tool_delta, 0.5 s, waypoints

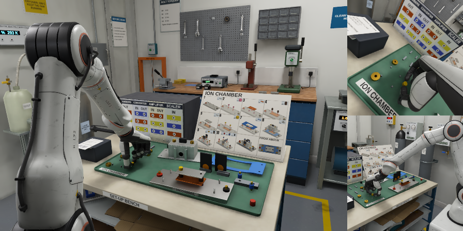R -192 488 958, 0 100 0, 27 0 96, 10, tips 24 44 155, 25 89 157, 9 61 105, -14 57 94, -31 55 85. Base. Camera 491, -1 27 96, 100 3 0

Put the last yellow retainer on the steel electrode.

R500500501499500499493t500505500i501495500m500500500r500500500l500500500 B500500500
